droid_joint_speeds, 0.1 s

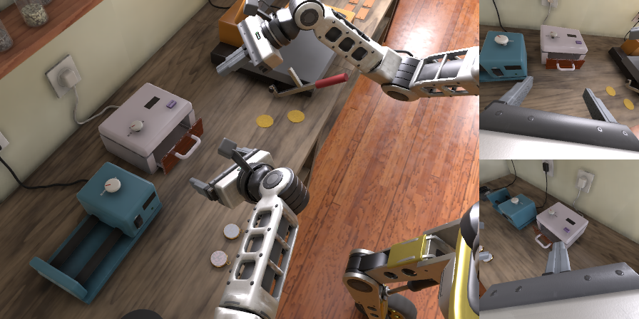R joints 33 29 -12 104 50 -74 154, 575 -196 207, 68 44 -59, 66 -71 23, 0. L joints 69 32 -91 115 -164 63 75, 498 5 144, 75 -35 -56, -41 -91 2, 98. Torso joints 411. Camera 271 385 770, 25 -54 -81, -91 -40 -2

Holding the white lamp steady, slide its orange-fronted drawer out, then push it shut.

[0.63, -0.43, -0.29, -1.09, -0.44, 0.09, 0.08, 1.00, -0.05, -0.91, 0.04, -1.07, 0.06, 0.35, 0.11, 0.11, 0.001]
